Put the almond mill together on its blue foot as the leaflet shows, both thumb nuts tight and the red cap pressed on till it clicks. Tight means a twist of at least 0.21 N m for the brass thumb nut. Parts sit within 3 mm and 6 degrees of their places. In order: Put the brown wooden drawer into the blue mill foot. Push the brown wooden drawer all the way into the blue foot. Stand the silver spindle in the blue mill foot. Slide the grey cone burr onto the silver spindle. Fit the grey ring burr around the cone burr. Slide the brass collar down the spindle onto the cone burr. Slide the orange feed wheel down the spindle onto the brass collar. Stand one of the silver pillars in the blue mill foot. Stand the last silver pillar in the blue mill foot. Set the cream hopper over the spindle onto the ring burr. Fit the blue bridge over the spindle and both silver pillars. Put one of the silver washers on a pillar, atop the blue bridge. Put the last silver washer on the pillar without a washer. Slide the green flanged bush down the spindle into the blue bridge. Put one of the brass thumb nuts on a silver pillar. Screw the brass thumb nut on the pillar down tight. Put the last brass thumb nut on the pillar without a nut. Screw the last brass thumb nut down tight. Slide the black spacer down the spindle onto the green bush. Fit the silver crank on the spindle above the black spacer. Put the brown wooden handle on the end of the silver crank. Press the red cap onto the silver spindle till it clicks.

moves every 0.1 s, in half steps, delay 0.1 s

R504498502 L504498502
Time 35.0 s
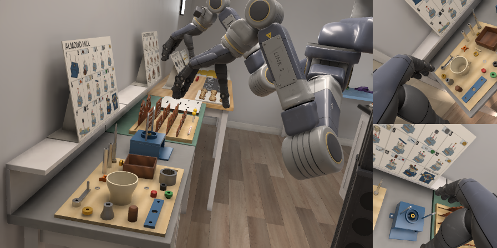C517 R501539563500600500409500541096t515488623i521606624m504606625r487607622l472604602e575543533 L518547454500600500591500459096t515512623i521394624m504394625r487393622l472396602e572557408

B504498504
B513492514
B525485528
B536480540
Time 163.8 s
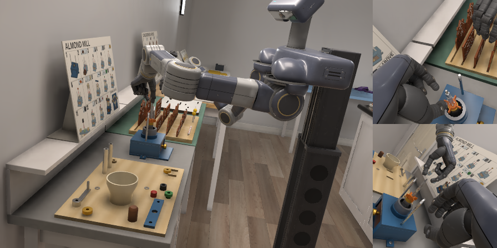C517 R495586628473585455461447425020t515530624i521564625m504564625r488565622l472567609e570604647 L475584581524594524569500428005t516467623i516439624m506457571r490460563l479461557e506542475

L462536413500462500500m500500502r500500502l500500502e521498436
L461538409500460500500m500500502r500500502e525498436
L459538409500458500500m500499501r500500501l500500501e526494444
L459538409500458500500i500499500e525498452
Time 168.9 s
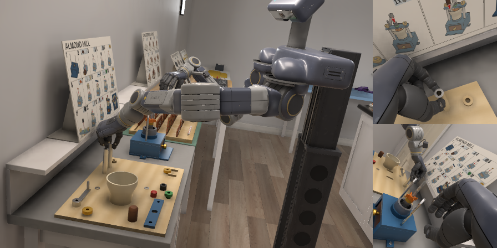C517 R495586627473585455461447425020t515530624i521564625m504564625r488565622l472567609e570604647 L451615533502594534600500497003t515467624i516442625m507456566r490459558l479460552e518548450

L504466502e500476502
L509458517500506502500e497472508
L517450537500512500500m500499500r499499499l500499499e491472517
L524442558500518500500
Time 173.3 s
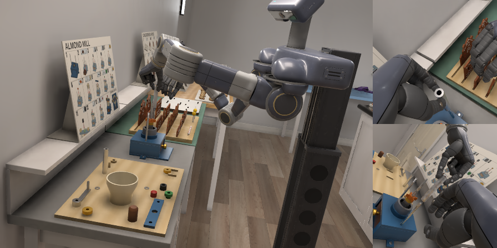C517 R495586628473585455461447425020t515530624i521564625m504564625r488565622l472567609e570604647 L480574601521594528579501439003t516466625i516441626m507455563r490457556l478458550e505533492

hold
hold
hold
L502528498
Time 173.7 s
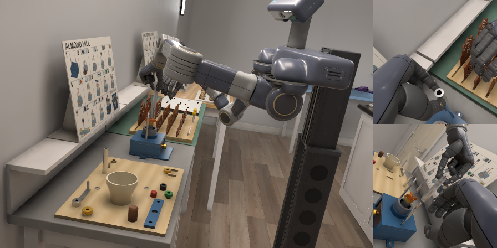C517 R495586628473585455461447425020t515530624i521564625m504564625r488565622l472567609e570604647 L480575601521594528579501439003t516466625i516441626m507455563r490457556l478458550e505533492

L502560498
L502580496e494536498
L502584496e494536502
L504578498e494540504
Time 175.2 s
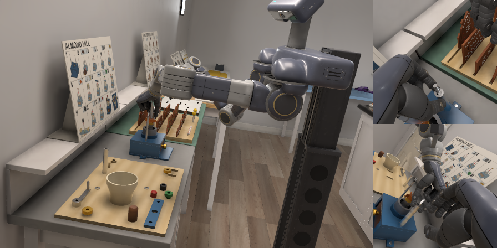C517 R495586628473585455461447425020t515530624i521564625m504564625r488565622l472567609e570604647 L480602601521594528579501439006t516468625i516440626m507455563r490457556l478458550e503546492

Lt500504500i499496500
Lt500505500i500494500m500501505r500502504l500501503
Li500496500m500500505r500501503
Lm500501504r500502507l501502506
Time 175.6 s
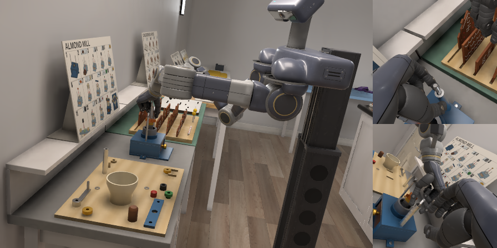C517 R495586628473585455461447425020t515530624i521564625m504564625r488565622l472567609e570604647 L480602601521594528579501439014t516473625i516434626m507455567r490458559l478459553e503546492

Lm500502505r500500504l501501503
Lt499500500r500500504
Lm500501504r500500502l500500502
Lr500500502
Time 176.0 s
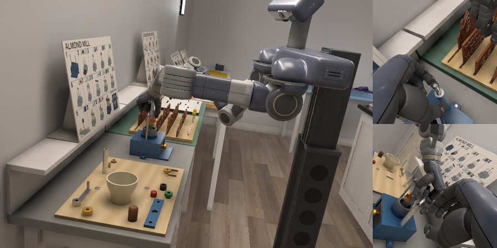C517 R495586628473585455461447425020t515530624i521564625m504564625r488565622l472567609e570604647 L480602601521594528579501439013t515473625i516433626m507458572r490459564l478461557e503546492

Lm499499502r500500502
Ll500500502
L504496498t500501500i499499500r500501501
L504476498l501500501
L502450498
L502424496e504464498
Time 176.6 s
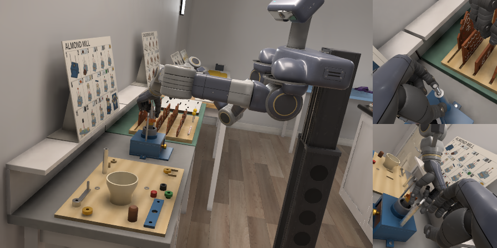C517 R495586628473585455461447425020t515530624i521564625m504564625r488565622l472567609e570604647 L480599601521594528579501439015t515474625i515432626m506457574r490460566l479461559e504544492

L504412494e506456496
L507422481500498500500
L509444463500492500500
L501474436500484500500
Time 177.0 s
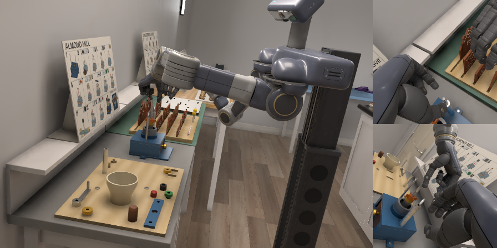C517 R495586628473585455461447425020t515530624i521564625m504564625r488565622l472567609e570604647 L481582598520594529580501440015t515474625i515432626m506457574r490460566l479461559e505535488

L490498415500478500500e515480433
L475516406500480500500e517492427
L465528404498482498500e517506431
L461532407498482498500e519510434
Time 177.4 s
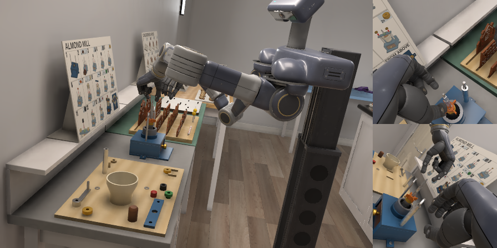C517 R495586627473585455461447425020t515530624i521564625m504564625r488565622l472567609e570604647 L477583580516594531588501453015t515474625i515432626m506457574r490460566l479461559e509533472

L461534407500482500500e521516436
L461532407500480500500e524514440
L461532407500480500500e524514446
L461532407498480500500e524516450
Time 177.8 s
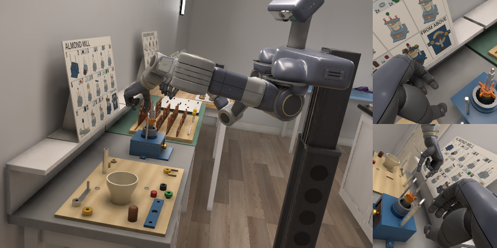C517 R495586628473585455461447425020t515530624i521564625m504564625r488565622l472567609e570604647 L467590560511594533594500466015t515474625i515432626m506457574r490460566l479461559e514536458

L461534407498480500500e525514456
L461534409500480500500
L461532409500480500500
L461534409498480500500e525518464
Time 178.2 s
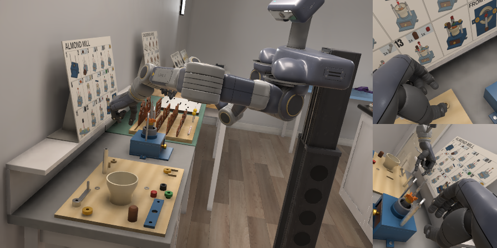C517 R495586627473585455461447425020t515530624i521564625m504564625r488565622l472567609e570604647 L458598540507594534598500481015t515474625i515432626m506457574r490460566l479461559e520540448

L466532412498482500500e522512472
L473528428500484500500e518516477
L480520447500486500500e511514485
L490512471e504506496
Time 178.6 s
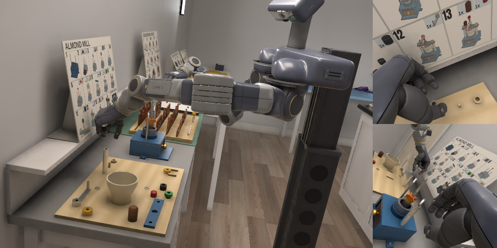C517 R495586627473585455461447425020t515530624i521564625m504564625r488565622l472567609e570604647 L450605523502594534600500494015t515474625i515432626m506457574r490460566l479461559e524543442

L499504490500496500500
hold
hold
hold
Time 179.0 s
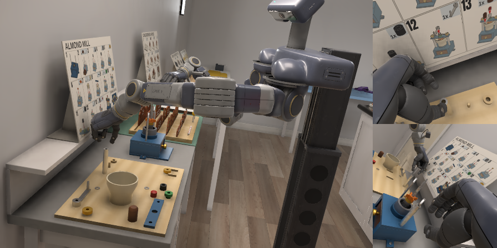C517 R495586627473585455461447425020t515530624i521564625m504564625r488565622l472567609e570604647 L449606521501594534600500497015t515474625i515432626m506457574r490460566l479461559e525543442

L502498500
hold
L502498502
hold
L502498502
hold
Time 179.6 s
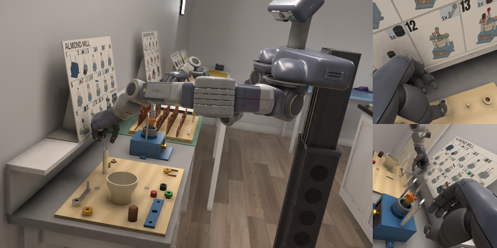C517 R495586627473585455461447425020t515530624i521564625m504564625r488565622l472567609e570604647 L449606521501594534600500497015t515474625i515432626m506457574r490460566l479461559e525543442

hold
hold
L504516496
L504534494500500502500
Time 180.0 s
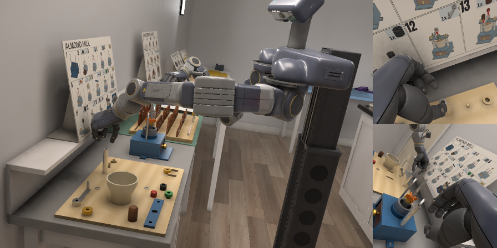C517 R495586627473585455461447425020t515530624i521564625m504564625r488565622l472567609e570604647 L449607521501594534600500497015t515474625i515432626m506457574r490460566l479461559e525544442

L502536496
L502532500
L502528500
L504522500
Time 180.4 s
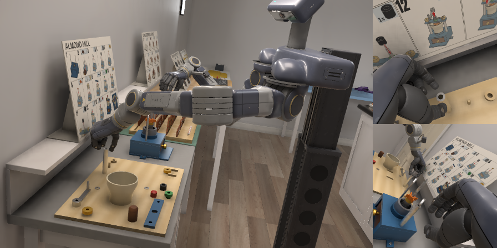C517 R495586627473585455461447425020t515530624i521564625m504564625r488565622l472567609e570604647 L449615520501594534600500497015t515474625i515432626m506457574r490460566l479461559e524549442

L504512500e496500504
Le496494504
hold
hold
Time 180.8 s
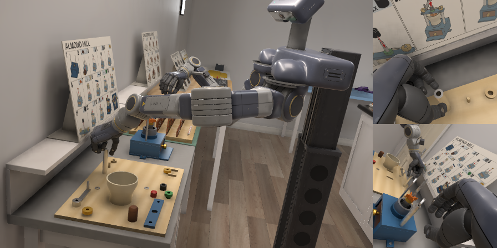C517 R495586627473585455461447425020t515530624i521564625m504564625r488565622l472567609e570604647 L449616520501594534600500497015t515474625i515432626m506457574r490460566l479461559e524549442

Lt500494500i500506500
Lt500493500i500507500
Li501507500
Lt500494500i501507500
Lt500494500i501507500
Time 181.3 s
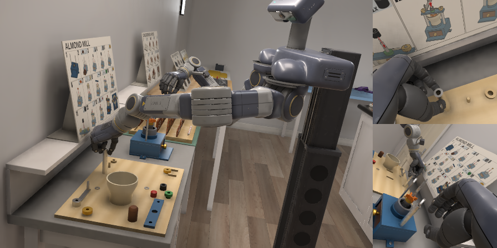C517 R495586627473585455461447425020t515530624i521564625m504564625r488565622l472567609e570604647 L449616520501594534600500497005t515468625i516440626m506457574r490460566l479461559e524548442

Lt500497499i500504499
Lt501494497i501507497m500500499r500500499l500500499
Lt501490496i502510496m500500497r500500497l500500497
hold
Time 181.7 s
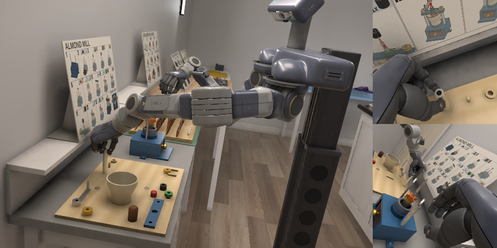C517 R495586627473585455461447425020t515530624i521564625m504564625r488565622l472567609e570604647 L449616520501594534600500497003t515467624i516442626m506456573r490460565l479461558e524549442

Lt501489497i501510497m500500497r500500497l501500497
Li501510497m500500497r500500497
Lt501489497m500500497l501499498
Lm500500497r500500497l500500498
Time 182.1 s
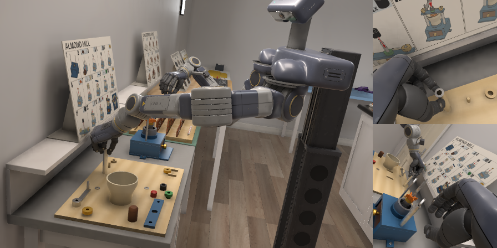C517 R495586627473585455461447425020t515530624i521564625m504564625r488565622l472567609e570604647 L449616520501594534600500497003t515467624i516442626m506456569r490460561l479460555e524549442

L502496500i502511496m500500497l500500498
L502484500m500500497r500499497l500500498
L502472500
L502468498m500500497r500499498l500499498
L504466502
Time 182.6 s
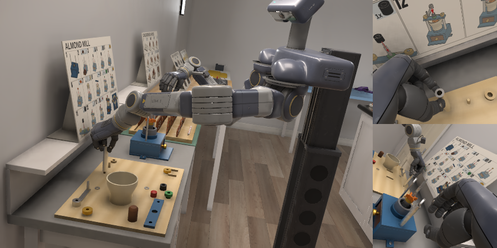C517 R495586627473585455461447425020t515530624i521564625m504564625r488565622l472567609e570604647 L449612520501594534600500497003t515467624i516442626m506456565r490459558l479460552e525546442

L511458517500504500500
L521450539500506500500m500499499r499499499l500499499e491470513
L532442560500508500500e485462521
L539436573500510500500e482462527
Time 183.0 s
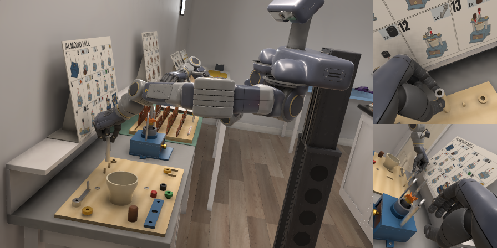C517 R495586627473585455461447425020t515530624i521564625m504564625r488565622l472567609e570604647 L452603526502594534600501494003t515467624i516442626m506455563r490459556l478459551e523540444

L544436579500512500500t502489497r500498500e480466532
L544436579500512500500e479464538
L544436577500512500500e479464542
L544436579500512500500e475484542
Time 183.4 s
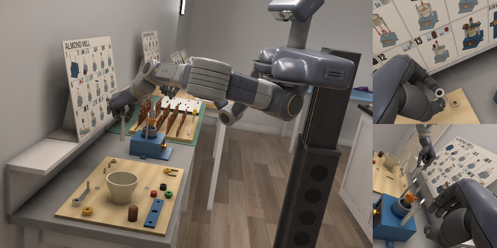C517 R495586627473585455461447425020t515530624i521564625m504564625r488565622l472567609e570604647 L461589543504594534599501485003t515467624i516443626m506455563r490457556l478458550e519531452

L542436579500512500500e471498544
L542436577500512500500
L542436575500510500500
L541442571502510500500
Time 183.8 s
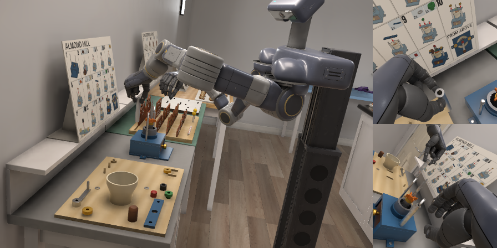C517 R495586627473585455461447425020t515530624i521564625m504564625r488565622l472567609e570604647 L471575561507594533597501477003t515467624i516443626m506455563r490457556l478458550e514528463

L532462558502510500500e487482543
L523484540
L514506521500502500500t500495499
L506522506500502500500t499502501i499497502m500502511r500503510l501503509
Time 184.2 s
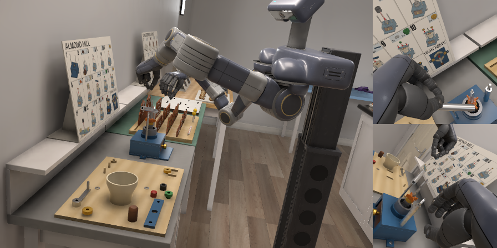C517 R495586628473585455461447425020t515530624i521564625m504564625r488565622l472567609e570604647 L477568573509594533596501471000t516460623i517449623m506455563r490457556l478458550e512525470

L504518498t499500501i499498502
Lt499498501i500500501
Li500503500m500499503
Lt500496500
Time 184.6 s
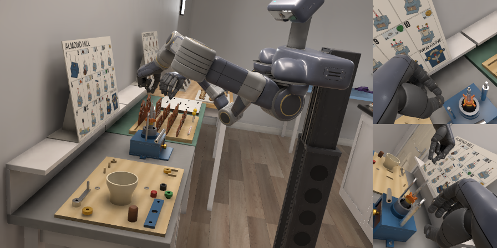C517 R495586627473585455461447425020t515530624i521564625m504564625r488565622l472567609e570604647 L477571573510594533596500471000t515460624i516447625m506457574r490460566l479461559e511527470

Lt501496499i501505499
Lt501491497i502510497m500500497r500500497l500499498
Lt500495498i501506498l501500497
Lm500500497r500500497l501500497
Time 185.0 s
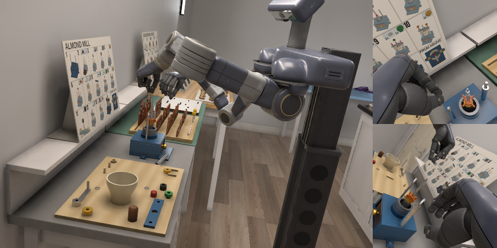C517 R495586628473585455461447425020t515530624i521564625m504564625r488565622l472567609e570604647 L477571573510594533596501471000t515459624i517449626m506456573r490459564l479461558e511527470

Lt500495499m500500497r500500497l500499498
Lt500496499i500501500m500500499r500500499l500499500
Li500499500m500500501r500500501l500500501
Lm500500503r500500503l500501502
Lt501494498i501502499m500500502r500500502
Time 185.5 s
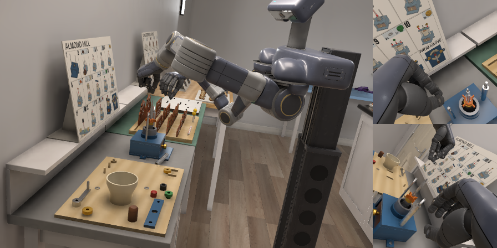C517 R495586628473585455461447425020t515530624i521564625m504564625r488565622l472567609e570604647 L477571573510594533596501471000t515461625i517449625m506456571r490460563l479461557e511527470

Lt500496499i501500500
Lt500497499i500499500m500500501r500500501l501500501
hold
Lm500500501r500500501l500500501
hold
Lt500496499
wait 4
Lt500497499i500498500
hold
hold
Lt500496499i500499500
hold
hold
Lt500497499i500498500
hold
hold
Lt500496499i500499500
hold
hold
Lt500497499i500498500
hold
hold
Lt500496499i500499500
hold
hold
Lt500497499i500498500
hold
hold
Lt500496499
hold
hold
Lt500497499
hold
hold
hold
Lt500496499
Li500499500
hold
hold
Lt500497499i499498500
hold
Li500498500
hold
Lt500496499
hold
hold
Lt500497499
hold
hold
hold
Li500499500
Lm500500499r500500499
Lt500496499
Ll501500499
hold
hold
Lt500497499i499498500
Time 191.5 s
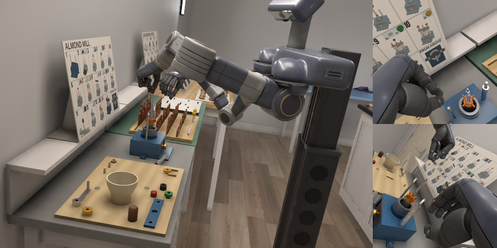C517 R495586628473585455461447425020t515530624i521564625m504564625r488565622l472567609e570604647 L477571573510594533596501471000t514461625i518450625m506456573r490460564l479461558e511527470

hold
Li500498500
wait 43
L515514485498502500500t500498499i500497501
L526536472496504500500t500505500i499490502m500500501r500500501l500500501
L528566468496504502500t500513500i498482502
L526590470498504502500t500515500i497481501m500500502r500500502l500500501e500534478
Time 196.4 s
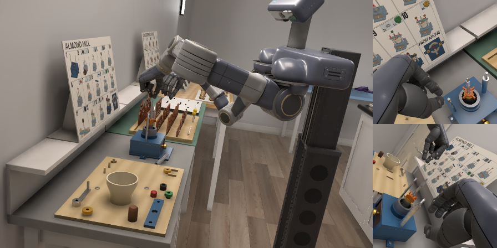C517 R495586628473585455461447425020t515530624i521564625m504564625r488565622l472567609e570604647 L481577569510595531595500469000t514464624i518446626m506456573r490460565l479461559e512528467

L524602474498506500500i498483500m500500501r500500501e499540480
L522604474496506500500i499491499e497546484
L524604474496504500500t501501500i500499498e497552486
L526604472496504502500e499556486
